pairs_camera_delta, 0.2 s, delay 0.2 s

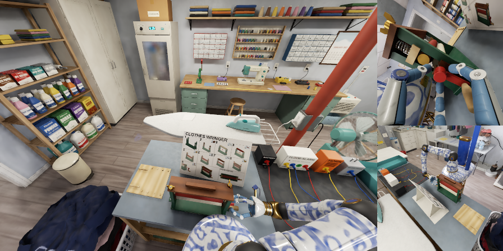R 227 401 649, -99 -9 11, 0 76 65, 40, tips 0 -28 146, 24 14 146, -24 14 146. Base. Camera 1630, 0 -78 -63

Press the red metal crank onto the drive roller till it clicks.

position x=+0 y=+0 z=+0 grip=-9 thumb thumb_x=+0 thumb_y=+4 thumb_z=+0 index index_x=-5 index_y=-3 index_z=+0 middle middle_x=+4 middle_y=-2 middle_z=+0 | base forward=+0 left=+0 turn_left=+0.0
